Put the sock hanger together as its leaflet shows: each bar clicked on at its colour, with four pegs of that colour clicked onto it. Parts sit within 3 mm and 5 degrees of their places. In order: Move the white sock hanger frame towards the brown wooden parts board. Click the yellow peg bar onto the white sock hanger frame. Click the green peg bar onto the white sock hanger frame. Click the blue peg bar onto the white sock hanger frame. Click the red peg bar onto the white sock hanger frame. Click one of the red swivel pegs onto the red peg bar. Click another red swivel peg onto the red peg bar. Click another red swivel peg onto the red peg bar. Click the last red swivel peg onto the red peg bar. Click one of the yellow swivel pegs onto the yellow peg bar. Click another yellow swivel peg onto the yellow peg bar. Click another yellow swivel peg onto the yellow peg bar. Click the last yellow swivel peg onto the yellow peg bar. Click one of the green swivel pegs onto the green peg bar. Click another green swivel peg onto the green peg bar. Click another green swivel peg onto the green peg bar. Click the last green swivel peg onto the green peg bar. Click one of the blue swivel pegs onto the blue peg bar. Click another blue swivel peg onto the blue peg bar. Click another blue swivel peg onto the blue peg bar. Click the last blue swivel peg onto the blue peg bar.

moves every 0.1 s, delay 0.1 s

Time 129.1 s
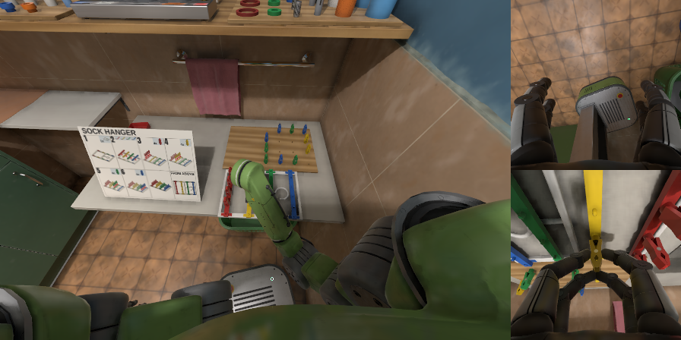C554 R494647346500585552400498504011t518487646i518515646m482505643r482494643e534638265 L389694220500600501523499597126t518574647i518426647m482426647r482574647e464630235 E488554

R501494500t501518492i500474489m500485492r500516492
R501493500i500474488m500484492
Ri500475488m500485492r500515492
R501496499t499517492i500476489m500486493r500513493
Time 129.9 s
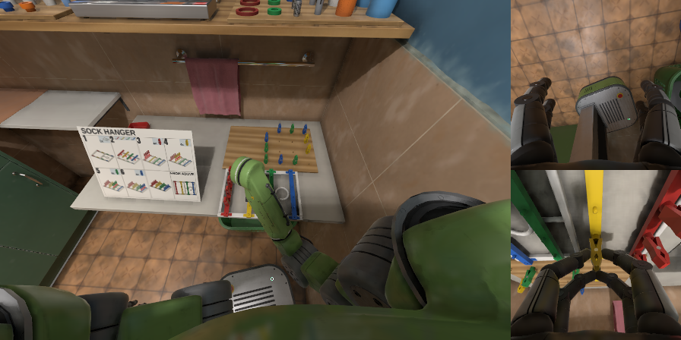C554 R494645345501586552400498504012t518487647i518515646m482505643r482494643e534637265 L389694220500600500523500597126t518574647i518426647m482426647r482574647e464630235 E488554

Ri501480491m500490495r500510495
hold
hold
R500500499t500509496i500488495m500494497r500506497
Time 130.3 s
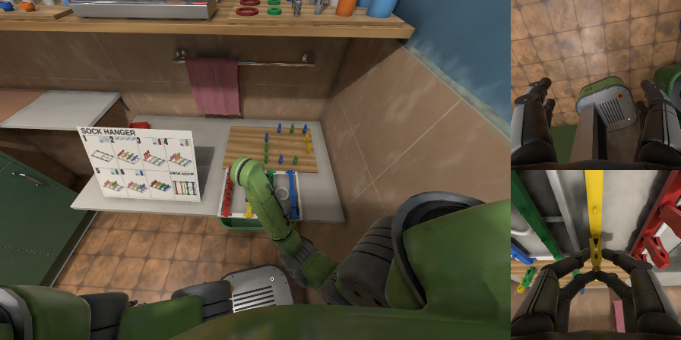C554 R494645345501586552400498504012t518487647i518515646m482505643r482494644e534637265 L389694220500600500523500597126t518574647i518426647m482426647r482574647e464630235 E488554

R500502499t500501500i500498500m500499500r500501500
R501500499t500499500i500501500m500501500r500499500
R501496499t500499500i500501500m500501500r500499500
R501487499t500498499i500501499m500502499r500498499
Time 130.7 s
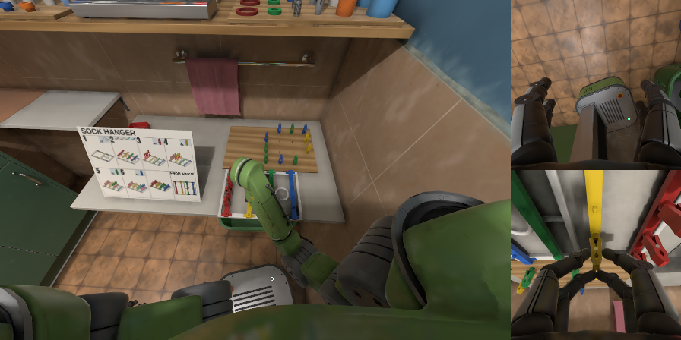C554 R494645345501585552400498504015t519486647i518517647m482507644r482492644e534637265 L389694220500600500523500597126t518574647i518426647m482426647r482574647e464630235 E488554

R503478500t500497500i500502500m500502500r500498500
R513477508t500493500i500507500m500510501r500491501
R525481517t500489500i500512500m500517502r500484502
R536488525t500489499m500517502r500483502
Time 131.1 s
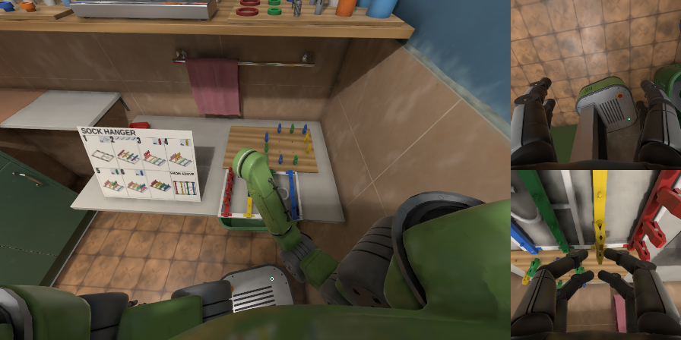C554 R498637348501586552400498504025t519480647i518521647m482513644r482487644e532635268 L389694220500600500523500597126t518574647i518426647m482426647r482574647e464630235 E488554

R542494529t500493500m500512502r500488502
R545499530t500497500i500502500m500507501r500493501
R545499530501501499500
R544499530
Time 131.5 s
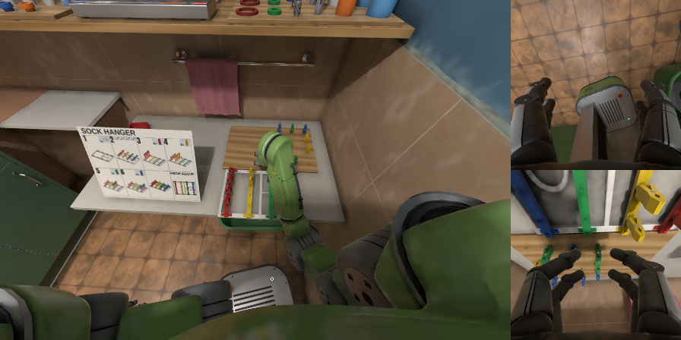C554 R515635360500586551400498504042t519471647i518529647m482528646r482472646e535633274 L389694220500600500523500597126t518574647i518426647m482426647r482574647e464630235 E488554

R544499530
R545499531
R545500531
R544500530501501499500
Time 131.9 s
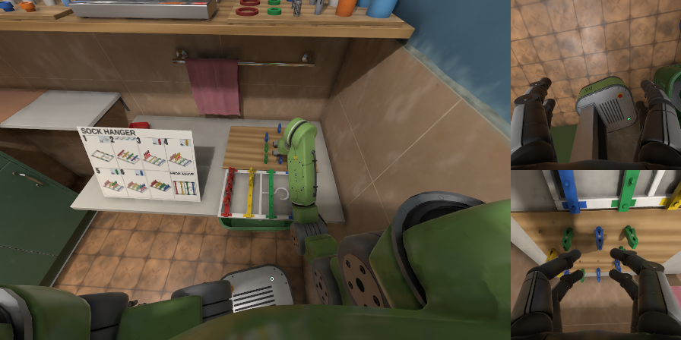C554 R534635373501586552400499504042t519471647i518529647m482529646r482471646e540632282 L389694220500600500523500597126t518574647i518426647m482426647r482574647e464630235 E488554

R544499530
R544499530
R543500529
R538502526
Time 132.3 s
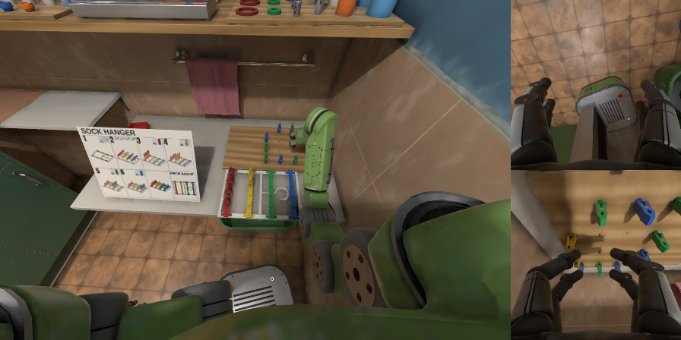C554 R552635386502586552400499505042t518471647i518529647m482529646r482471646e546629292 L389694220500600500523500597126t518574647i518426647m482426647r482574647e464630235 E488554

R532504522501501499500
R522508515
R513510509
R505507504
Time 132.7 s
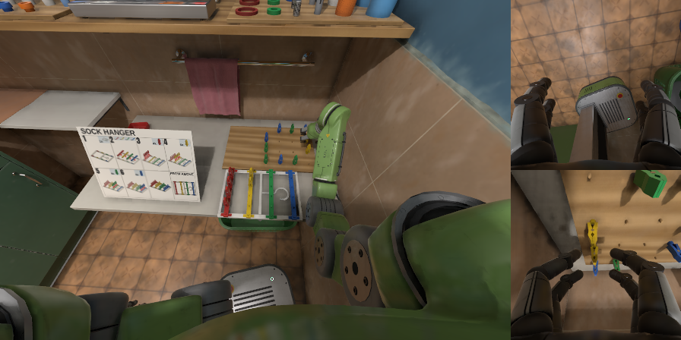C554 R564638395503585552400499506042t519471647i518529647m482529646r482471646e552626298 L389694220500600500523500597126t518574647i518426647m482426647r482574647e464630234 E488554

hold
hold
hold
hold
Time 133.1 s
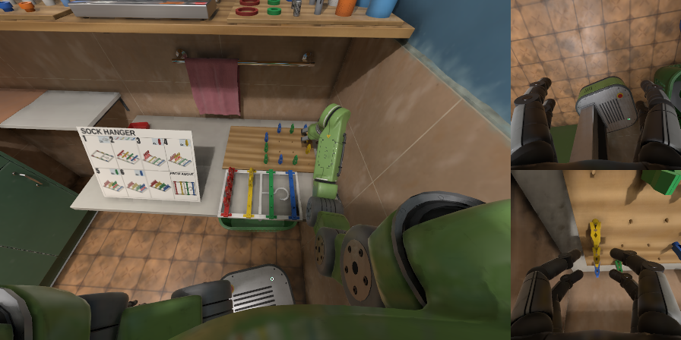C554 R565639396503585552400500506042t519471647i518529647m482529646r482471646e553626298 L389694220500600500523500597126t518574647i518426647m482426647r482574647e464630235 E488554

hold
R499499499
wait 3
R500512498500499500500t500506500i500494500m500495500r500505500
R500524498t500511500i500489500m500489500r500511500
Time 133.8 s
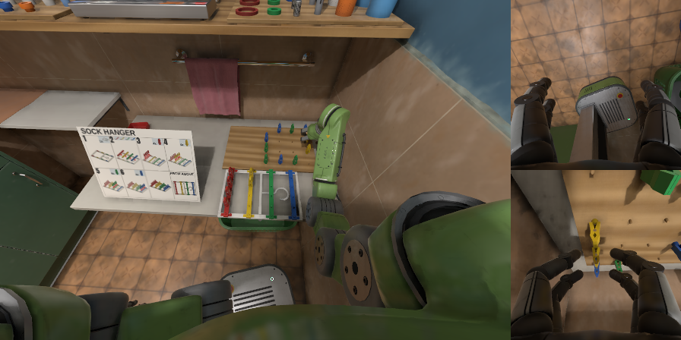C554 R565639396503585552400500506042t519471647i518529647m482529646r482471646e552626298 L389694220500600500523500597126t518574647i518426647m482426647r482574647e464630234 E488554

R500527498499499500500t500512500i500488500m500488500r500512500
R500519499500499500500t500512500i500487500m500488500r500512500
R499510499t500504499i500495499m500495499r500505499
R500501499t500512495i500482493m500483493r500517493
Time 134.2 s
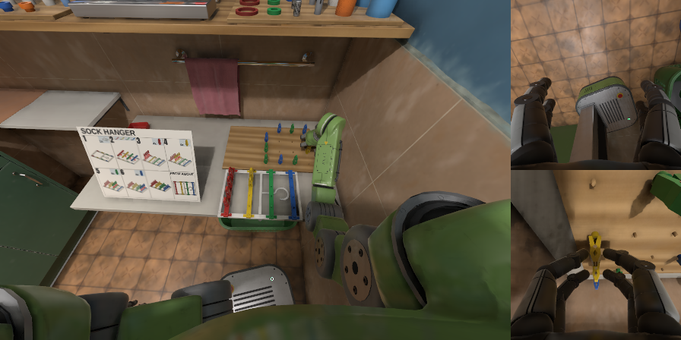C554 R565649395502586552400500504016t519485647i518516647m482517647r482483647e552629295 L389694220500600500523500597126t518574647i518426647m482426647r482574647e464630234 E488554

R499487499t500521489i500470483m500472485r500528485
R499473498t500527485i500463477m500468480r500532480
R497461496m500475484r500526484
R493457493i500463478m500474484r500526484
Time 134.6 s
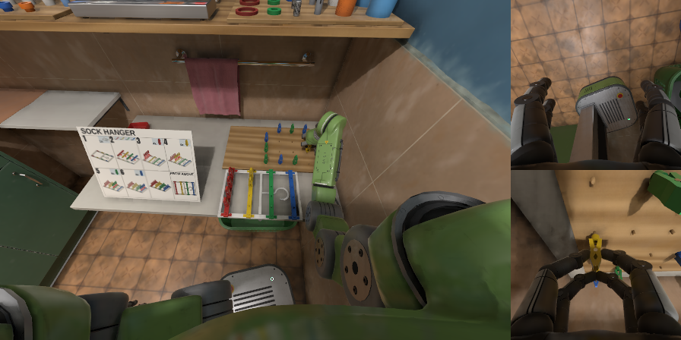C554 R564644395502585552400500504011t518487646i518514646m482505642r482495642e552628296 L389694220500600500523500597126t518574647i518426647m482426647r482574647e464630234 E488554

R481462483t500526486
R469472473
R461485466
R458494463
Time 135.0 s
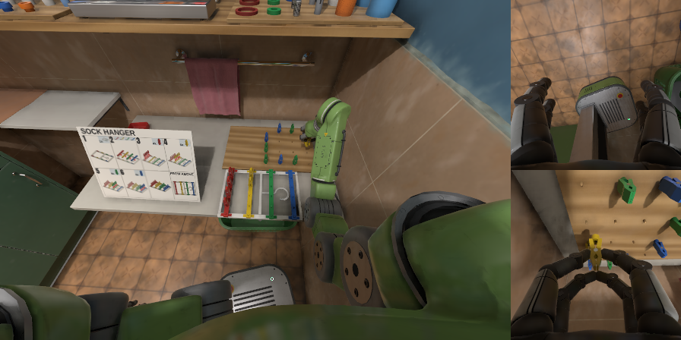C554 R557630389502585553400500504011t518487645i518514646m482505642r482495642e549625296 L389694220500600500523500597126t518574647i518426647m482426647r482574647e464630234 E488554

R457499462
R458500463
R458500463
R458500463
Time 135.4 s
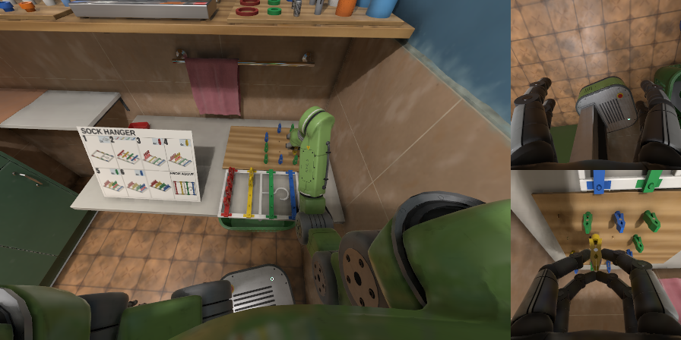C554 R540628374502585553400500504011t518487645i518514646m482505642r482495642e543629286 L389694220500600500523500597126t518574647i518426647m482426647r482574647e464630235 E488554

R458501463499499500500
R458501463
R458501462i500464478m500475484r500525484
R458501462
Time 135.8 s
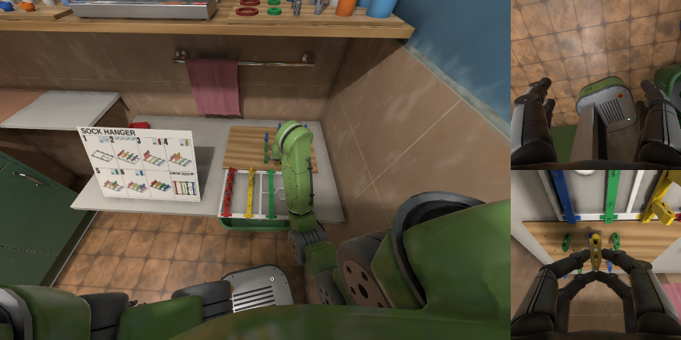C554 R523628359502585553400500504011t518487645i518514646m482505642r482495642e537631276 L389694220500600500523500597126t518574647i518426647m482426647r482574647e464630235 E488554

R458501463
R458502463
R460508464e500495478 Le500501500
R464515467
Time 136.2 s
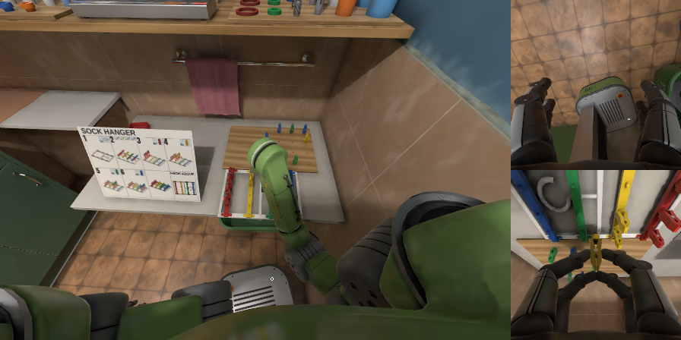C554 R505628343502585553400500504011t518487645i518514646m482505642r482495642e534631267 L389694220500600500523500597126t518574647i518426647m482426647r482574647e464630235 E488554

R474523476
R485528486
R493526494
R498521497
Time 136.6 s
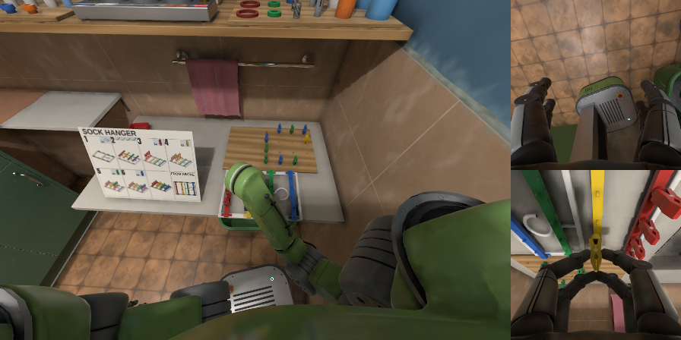C554 R494638334503585552400501504011t518487645i518514646m482505642r482495642e536634261 L389695220500600500523500597126t518574647i518426647m482426647r482574647e464631235 E488554

R500512499
hold
hold
hold
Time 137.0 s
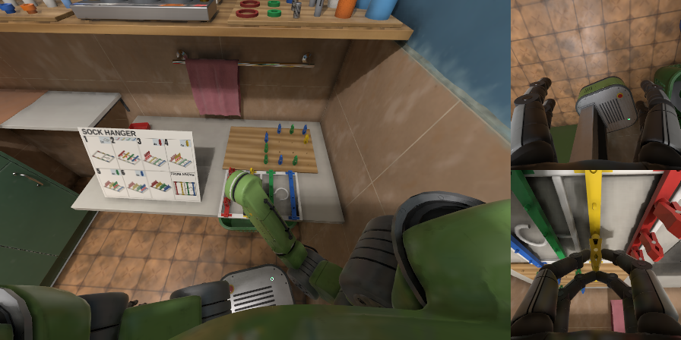C554 R493644333502585552400500504011t518487645i518514646m482505642r482495642e537637259 L389695220500600500523500597126t518574647i518426647m482426647r482574647e464631235 E488554

hold
hold
R502500500
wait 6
R500500500500499501500
R501501501499499502500
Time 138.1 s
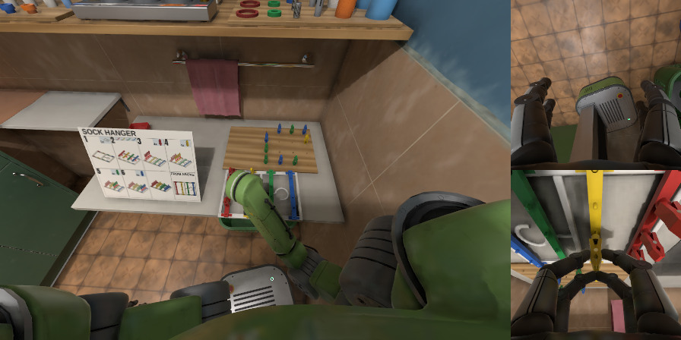C554 R493644333502585552400500503011t518487645i518514646m482505642r482495642e537637259 L389695220500600500523500597126t518574647i518426647m482426647r482574647e464631235 E488554

R501503501
R501506500
R500509499
R500510499
